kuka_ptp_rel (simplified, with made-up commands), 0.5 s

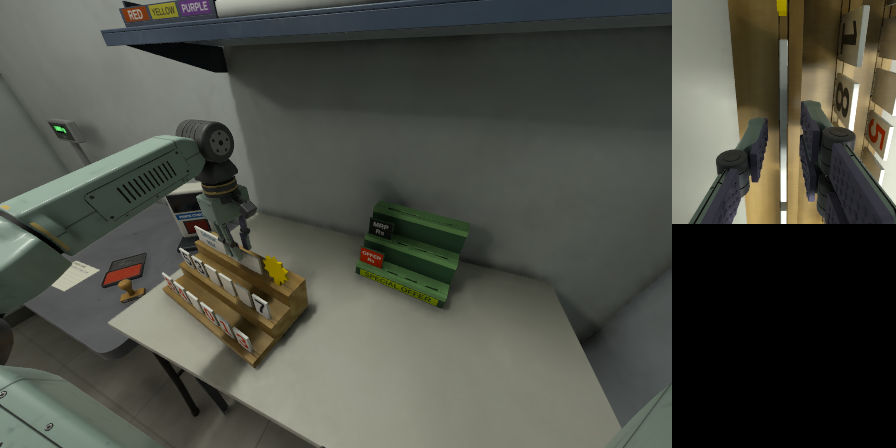R joints -52 113 76 96 65 100 99, 709 -8 1005, 0 0 -100, -53 85 0, 24. Torso joints 604. Base. Camera 236 -38 1352, 75 -36 -56, -43 -90 0

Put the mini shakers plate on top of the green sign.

PTP_REL {A1 -0.25, A2 -1.32, A3 1.19, A4 1.72, A5 1.26, A6 -1.50, A7 -0.63}
GRIP(0.0)
